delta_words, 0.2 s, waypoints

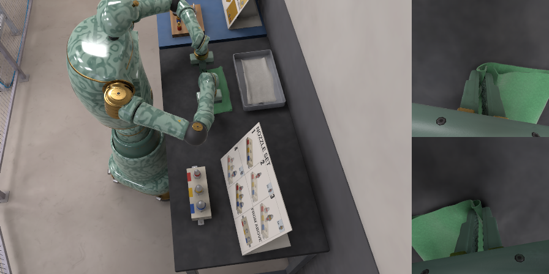R -41 1388 948, -1 100 0, -99 -1 -14, 8. L -74 1386 1177, 0 100 -2, 99 0 13, 6. Base. Camera 1402, -4 87 50, 100 4 0

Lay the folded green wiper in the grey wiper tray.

R right 5 up 6 away 1 tipaway 0 close 2 L right 6 up 4 away 2 tipaway 0 close 1
